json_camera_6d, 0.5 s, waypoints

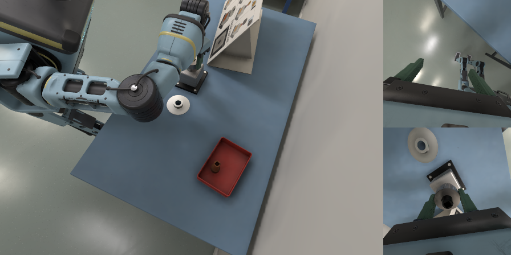R 3 -245 847, -3 44 90, -73 -62 28, 53. L -200 -680 920, -2 44 90, -3 90 -44, 110. Base. Camera 1616, 2 -44 -90
{"right": {"position": [0.003, -0.245, 0.847], "rotation": [-0.679, 0.653, -0.336, -0.734, -0.620, 0.278], "gripper": 0.053}, "left": {"position": [-0.200, -0.680, 0.920], "rotation": [0.999, 0.038, 0.002, -0.033, 0.899, -0.437], "gripper": 0.110}, "base": [0.000, 0.000, 0.000]}

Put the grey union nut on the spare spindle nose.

{"right": {"position": [0.002, -0.244, 0.851], "rotation": [-0.904, 0.375, -0.204, -0.426, -0.821, 0.380], "gripper": 0.043}, "left": {"position": [-0.200, -0.680, 0.920], "rotation": [0.999, 0.038, 0.002, -0.034, 0.899, -0.437], "gripper": 0.110}, "base": [0.000, 0.000, 0.000]}
